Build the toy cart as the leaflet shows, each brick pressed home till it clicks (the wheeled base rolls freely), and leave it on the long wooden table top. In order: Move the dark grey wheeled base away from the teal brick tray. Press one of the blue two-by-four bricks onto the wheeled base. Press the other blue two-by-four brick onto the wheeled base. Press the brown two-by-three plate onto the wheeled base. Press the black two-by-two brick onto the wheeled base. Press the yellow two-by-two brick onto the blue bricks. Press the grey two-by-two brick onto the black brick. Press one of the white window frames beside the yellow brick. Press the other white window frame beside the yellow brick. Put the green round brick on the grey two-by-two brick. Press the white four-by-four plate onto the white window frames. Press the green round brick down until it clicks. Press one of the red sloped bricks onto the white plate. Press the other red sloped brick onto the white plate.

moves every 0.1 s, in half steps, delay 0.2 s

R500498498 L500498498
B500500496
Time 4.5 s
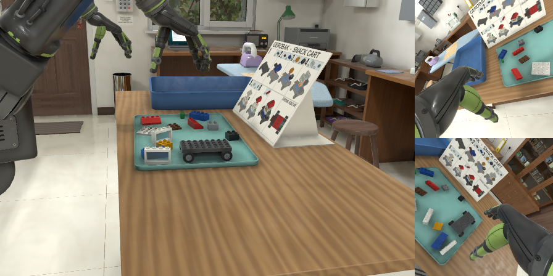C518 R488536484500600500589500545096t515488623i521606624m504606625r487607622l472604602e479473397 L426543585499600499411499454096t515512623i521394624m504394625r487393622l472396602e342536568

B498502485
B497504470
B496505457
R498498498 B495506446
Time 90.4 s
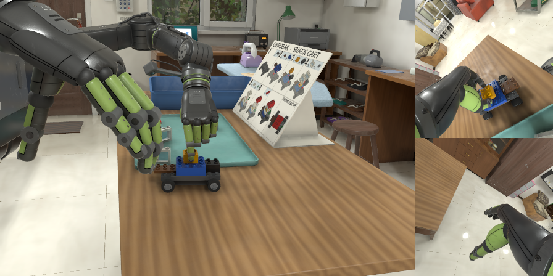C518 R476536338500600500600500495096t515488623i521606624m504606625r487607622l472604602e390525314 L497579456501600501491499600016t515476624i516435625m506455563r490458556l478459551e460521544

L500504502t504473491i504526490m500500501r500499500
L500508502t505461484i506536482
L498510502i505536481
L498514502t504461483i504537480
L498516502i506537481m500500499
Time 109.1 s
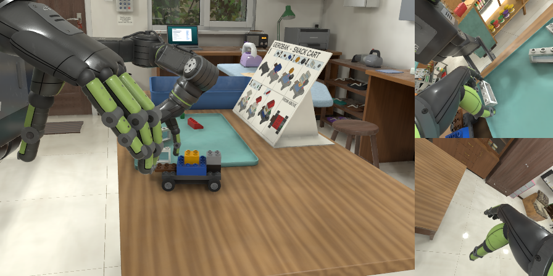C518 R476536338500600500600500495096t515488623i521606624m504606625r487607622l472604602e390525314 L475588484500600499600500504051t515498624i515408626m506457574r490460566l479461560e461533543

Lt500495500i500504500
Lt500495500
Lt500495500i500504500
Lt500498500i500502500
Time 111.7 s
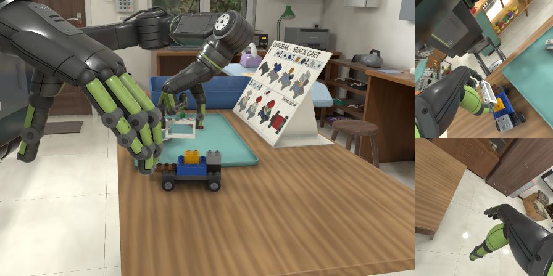C518 R476536337500600500600500495096t515488623i521606624m504606625r487607622l472604602e390525314 L492563458499600500600501503038t516489625i515416625m506455562r490457556l478459551e471518512

L511520484
L505512493
hold
hold
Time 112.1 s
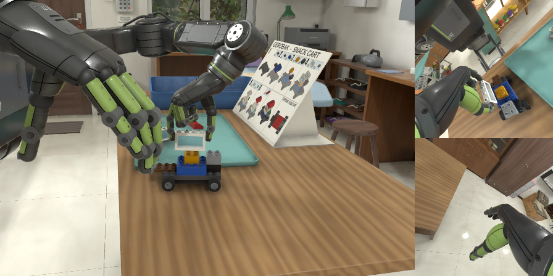C518 R476536338500600500600500495096t515488623i521606624m504606625r487607622l472604602e390525314 L497568451499600500600501502038t516489625i515416625m506455562r490457556l478459551e472521502

hold
hold
L498510500
L500522498
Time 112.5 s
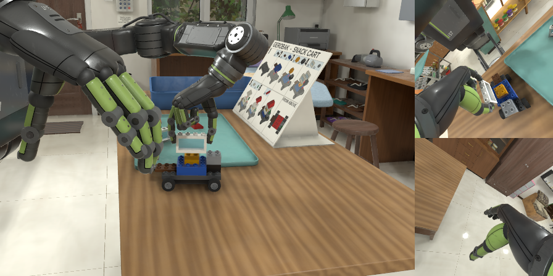C518 R476536338500600500600500495096t515488623i521606624m504606625r487607622l472604602e390525314 L497568451500600500600500502038t516489625i515416625m506455562r490457556l478459551e472521501

L500524500
L498518502
L497510504
hold
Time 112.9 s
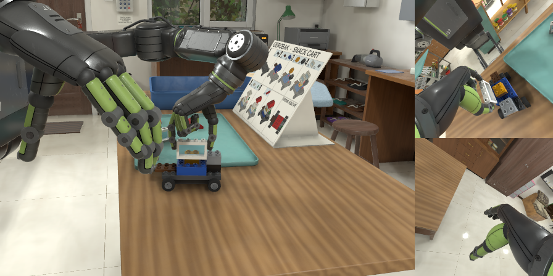C518 R476536338500600500600500495096t515488623i521606624m504606625r487607622l472604602e390525314 L497572450500600500600500502038t516489625i515416625m506455562r490457556l478459551e472524500

L498498502
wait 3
L497500504
L499504506
L499504506t500482498
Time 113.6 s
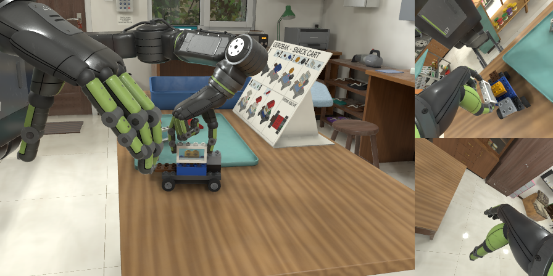C518 R476536338500600500600500495096t515488623i521606624m504606625r487607622l472604602e390525314 L497574450500600500600500502038t516489625i515416625m506455562r490457556l478459551e472524501

L497504504
L498504502
L498502502
L498500502
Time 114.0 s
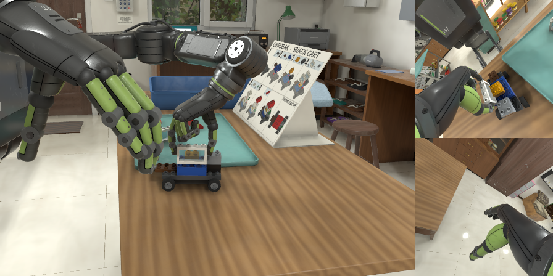C518 R476536338500600500600500495096t515488623i521606624m504606625r487607622l472604602e390525314 L497575451500600500600500502038t515489625i515416625m506455562r490457556l478459551e472525501

hold
hold
hold
hold
L498504502t502471494i503528495m500500501r500500501
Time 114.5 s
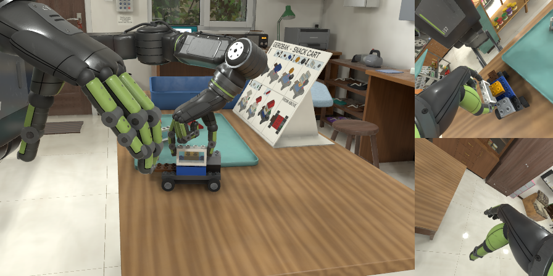C518 R476536338500600500600500495096t515488623i521606624m504606625r487607622l472604602e390525314 L497575451500600500600500502038t515489625i515416625m506455562r490457556l478459551e472525501

L497508504t503459488i504540490
L497510504t503458488i504541490e500498498
L499514504t504457487i505542488r500500499
L500516502
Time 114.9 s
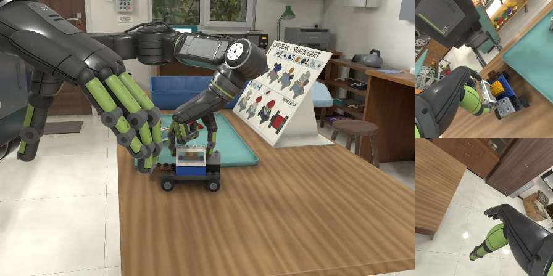C518 R476536338500600500600500495096t515488623i521606624m504606625r487607622l472604602e390525314 L497576451500600500600500502037t515488624i514416625m506455563r490457557l478459551e472526502

L500518502
L497516504501502496500
L497516504500502492500t503460488m500500499
hold
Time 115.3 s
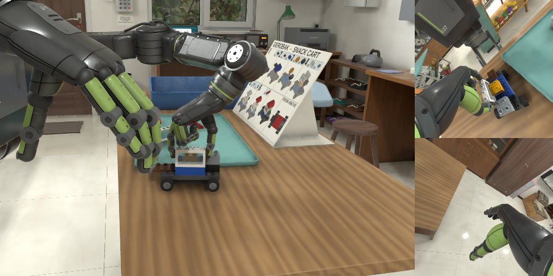C518 R475536338500600500600500495096t515488623i521606624m504606625r487607622l472604602e390525314 L497577451501600500600499502036t516486624i517415625m506455563r490457556l478459551e472525501

Lt503459488i503543489
L501516504501500506500
L503516505501500515500
L503516505500502512500
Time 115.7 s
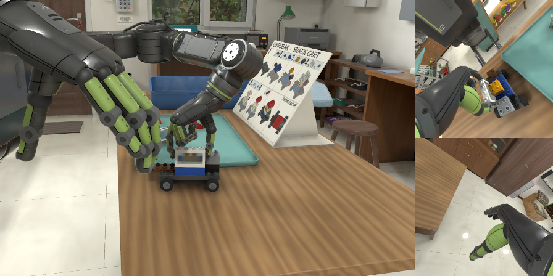C518 R475536338500600500600500495096t515488623i521606624m504606625r487607622l472604602e390525314 L497577451503600499600497502036t516486624i517415625m506455562r490457556l478459551e472525503

hold
L497514504501500496500
L497514504501500492500
hold
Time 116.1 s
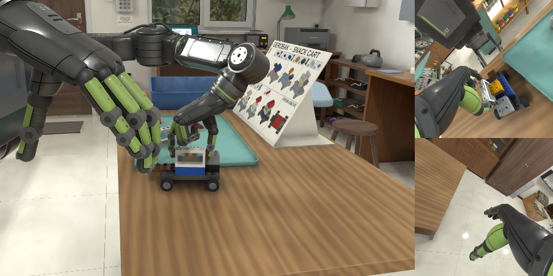C518 R475536338500600500600500495096t515488623i521606624m504606625r487607622l472604602e390525314 L497577451498600499600503502036t516486624i517414625m506455562r490457556l478459551e472527500

L499514504
hold
hold
hold
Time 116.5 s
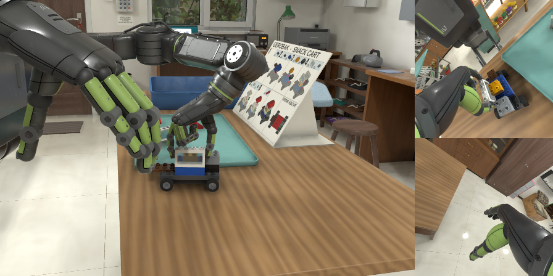C518 R475536338500600500600500495096t515488623i521606624m504606625r487607622l472604602e390525314 L497577451500600499600500502036t516486624i516414625m506455562r490457556l478459551e472526502

L499508504t502468493i502534494
L499504504t500489499i500512500
L501502504t500501500i500499500
L500500502t501503500i501497500
L498498502t501504500i501495500
